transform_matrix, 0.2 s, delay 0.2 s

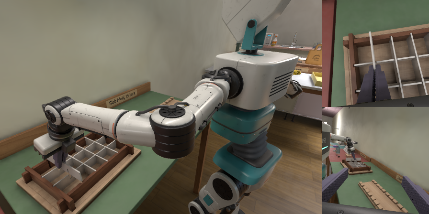R 325 -237 325, 23 97 -7, 97 -23 3, 128. L 297 719 94, 38 15 -91, 37 -93 0, 3. Base. Camera -266 721 538, 70 -56 -44, -61 -79 2
right matrix: -0.014 0.973 0.232 0.325 0.075 -0.230 0.970 -0.237 0.997 0.031 -0.070 0.325; gripper: 0.128
left matrix: 0.844 0.375 0.383 0.297 0.342 -0.927 0.154 0.719 0.413 0.001 -0.911 0.094; gripper: 0.003
base: 0.000 0.000 0.000

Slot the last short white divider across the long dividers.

left matrix: 0.844 0.375 0.384 0.297 0.342 -0.927 0.154 0.718 0.413 0.001 -0.911 0.084; gripper: 0.000
